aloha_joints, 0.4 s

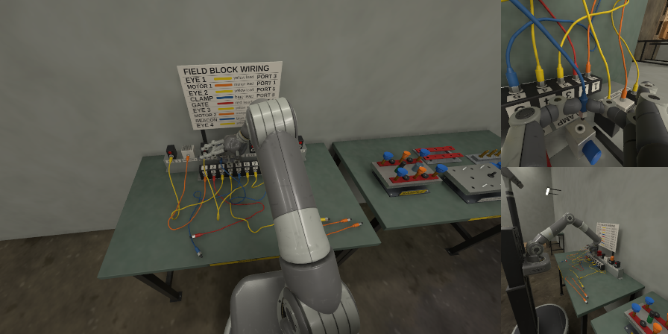R joints -11 48 -13 83 39 72 -140, 712 201 132, 6 63 -78, 2 78 63, 6, tips 0 -17 156, 30 103 174, 0 12 159, -30 97 176. Torso joints 796. Base. Head -8 47. Camera 19 146 815, 67 -9 -73, -14 -99 0
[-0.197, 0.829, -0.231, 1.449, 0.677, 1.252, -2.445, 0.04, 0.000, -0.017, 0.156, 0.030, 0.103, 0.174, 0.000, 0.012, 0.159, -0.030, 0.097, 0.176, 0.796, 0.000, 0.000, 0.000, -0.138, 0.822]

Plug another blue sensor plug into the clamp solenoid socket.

[-0.169, 0.868, -0.211, 1.407, 0.705, 1.256, -2.467, 0.00, 0.000, -0.005, 0.149, 0.030, 0.108, 0.170, 0.000, -0.010, 0.145, -0.030, 0.097, 0.176, 0.796, 0.000, 0.000, 0.000, -0.138, 0.822]
